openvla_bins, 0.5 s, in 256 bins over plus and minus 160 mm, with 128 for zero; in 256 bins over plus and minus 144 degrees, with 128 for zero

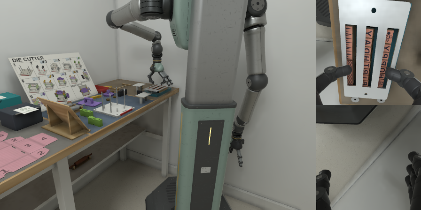R 514 356 1326, 3 94 35, -22 -33 92, 126, tips 0 -75 145, 23 74 147, 0 74 147, -23 74 147. L -4 -149 1373, 1 94 33, -87 -15 47, 51, tips 0 35 131, 23 -102 130, 0 -34 133, -23 -101 131. Base. Camera 1207, 2 -94 -34

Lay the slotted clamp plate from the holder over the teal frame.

128 128 128 128 128 128 255 128 128 128 128 128 128 128 128 128 128 128 128 129 127 127 128 128 128 145 128 140 137 128 139 136 128 113 137 128 139 136 128 128 128
